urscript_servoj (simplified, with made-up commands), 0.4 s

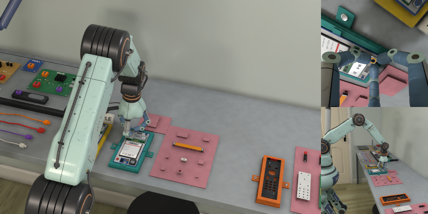R joints -19 42 91 -4 40 4, 505 183 866, 0 0 -100, 95 30 0, 12, tips 0 -15 132, 12 6 131, -12 6 131. Torso joints 290. Base. Camera -501 -532 1989, 66 40 -63, 54 -84 4
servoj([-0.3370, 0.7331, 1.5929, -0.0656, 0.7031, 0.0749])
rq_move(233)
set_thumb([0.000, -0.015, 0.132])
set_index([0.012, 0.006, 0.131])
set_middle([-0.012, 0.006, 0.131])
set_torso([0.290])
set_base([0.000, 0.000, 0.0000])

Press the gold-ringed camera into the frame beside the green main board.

servoj([-0.3363, 0.7198, 1.5982, -0.0657, 0.7139, 0.0739])
rq_move(206)
set_thumb([0.000, -0.025, 0.132])
set_index([0.021, 0.011, 0.131])
set_middle([-0.021, 0.011, 0.131])
set_base([0.000, 0.000, -0.0001])
